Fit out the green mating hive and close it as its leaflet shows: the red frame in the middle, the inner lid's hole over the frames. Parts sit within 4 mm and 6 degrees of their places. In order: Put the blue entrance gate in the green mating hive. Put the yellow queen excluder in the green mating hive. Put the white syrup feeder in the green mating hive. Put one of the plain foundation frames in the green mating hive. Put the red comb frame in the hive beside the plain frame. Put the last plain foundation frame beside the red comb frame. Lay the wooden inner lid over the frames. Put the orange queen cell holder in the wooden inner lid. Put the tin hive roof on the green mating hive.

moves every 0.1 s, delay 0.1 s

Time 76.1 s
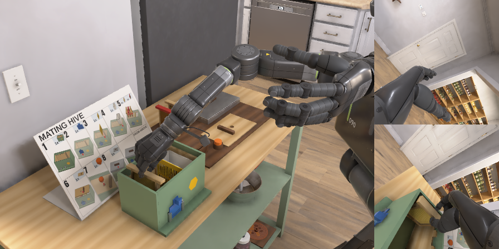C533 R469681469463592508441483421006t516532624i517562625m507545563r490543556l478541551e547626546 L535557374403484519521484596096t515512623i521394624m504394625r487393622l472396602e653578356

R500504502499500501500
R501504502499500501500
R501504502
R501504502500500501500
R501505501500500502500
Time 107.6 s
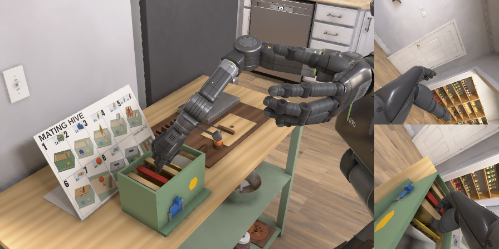C533 R481689485470593520441498419007t515531624i515561625m507545563r490542556l478542551e550622558 L535557374403484519521484596096t515512623i521394624m504394625r487393622l472396602e653577356

R501505501
R501504501
R501503501
hold
hold
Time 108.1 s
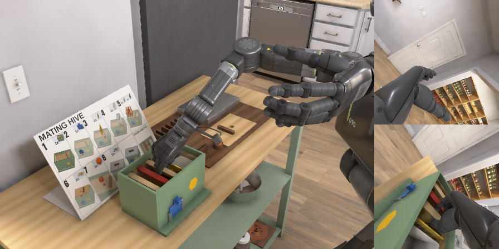C533 R481691485469593520441498419007t515531624i515561625m507545563r490542556l478542551e550624558 L535557374403484519521484596096t515512623i521394624m504394625r487393622l472396602e653577356

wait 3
Rt501508498i501492498
R500500501t501500500i500499500
Rt500499500i500501500
Rt500498500i500501500
Rt500498500i500502500
hold
Ri500502500
Ri500503500
R501493501t500501500
